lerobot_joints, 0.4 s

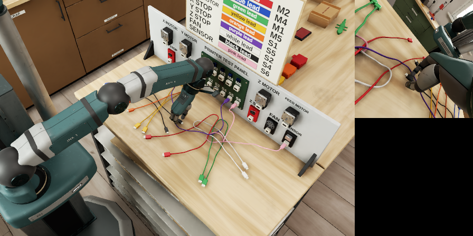R joints -81 71 35 110 169, 155 566 15, -11 2 -99, 0 -100 -2, 9, tips 15 29 124, 16 63 125, 6 43 75. Torso joints 610. Base. Camera 715 27 1009, -45 42 -78, 69 72 -1
{"j1.pos": -81.3, "j2.pos": 71.0, "j3.pos": 35.3, "j4.pos": 110.3, "j5.pos": 169.4, "grip.pos": 9, "thumb_x.pos": 14.5, "thumb_y.pos": 29.3, "thumb_z.pos": 124.5, "index_x.pos": 15.5, "index_y.pos": 62.9, "index_z.pos": 125.3, "middle_x.pos": 6.3, "middle_y.pos": 43.5, "middle_z.pos": 74.6, "t1.pos": 610.5, "forward.pos": 0.0, "left.pos": 0.0, "turn_left.pos": 0.0}

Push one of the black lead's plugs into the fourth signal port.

{"j1.pos": -81.7, "j2.pos": 73.0, "j3.pos": 32.0, "j4.pos": 112.6, "j5.pos": 169.1, "grip.pos": 0, "thumb_x.pos": 15.3, "thumb_y.pos": 36.7, "thumb_z.pos": 124.5, "index_x.pos": 16.0, "index_y.pos": 55.8, "index_z.pos": 125.9, "middle_x.pos": 6.3, "middle_y.pos": 43.4, "middle_z.pos": 74.6, "t1.pos": 610.3, "forward.pos": 0.0, "left.pos": 0.0, "turn_left.pos": 0.0}
